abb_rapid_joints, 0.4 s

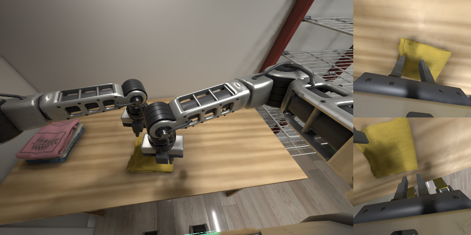R joints 80 13 -99 115 -103 84 -69, 294 11 931, 0 0 -100, -14 -99 0, 24. L joints 74 29 -90 100 -107 89 64, 418 97 915, 1 7 -100, -15 -99 -7, 38. Torso joints 474. Base. Head -6 49. Camera 118 -8 1345, 66 -7 -75, -10 -99 0
T_ROB_R: MoveAbsJ [80.4,13.5,-99.1,115.0,-103.5,83.7,-68.7], vmax, fine, tool0;
T_ROB_R: g_MoveTo 24.1;
T_ROB_L: MoveAbsJ [74.1,28.9,-90.0,100.4,-107.1,88.8,63.8], vmax, fine, tool0;
T_ROB_L: g_MoveTo 37.5;
Set_torso [474.2];
Set_base [0.0,0.0,0.0];
Set_head [-5.8,48.6];

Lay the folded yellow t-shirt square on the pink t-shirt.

T_ROB_R: MoveAbsJ [82.6,32.0,-98.9,127.0,-102.8,83.7,-68.2], vmax, fine, tool0;
T_ROB_L: MoveAbsJ [73.6,20.7,-91.4,100.4,-108.5,92.2,72.0], vmax, fine, tool0;
Set_head [-5.6,48.6];
